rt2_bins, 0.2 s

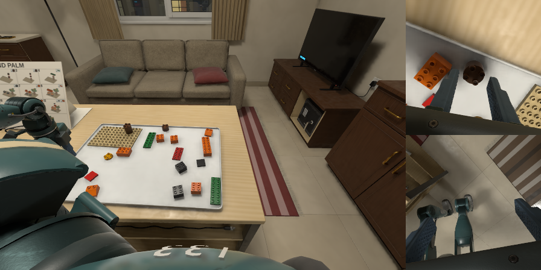R 391 -279 274, 0 0 -100, 0 -100 0, 110. L 184 652 48, 1 -1 -100, 80 60 0, 40. Base. Head 31 41. Camera 101 43 494, 65 39 -66, 51 -86 0

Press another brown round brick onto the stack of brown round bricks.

0 128 128 128 128 128 128 0 127 128 127 128 128 128 162 128 128 128 128 128
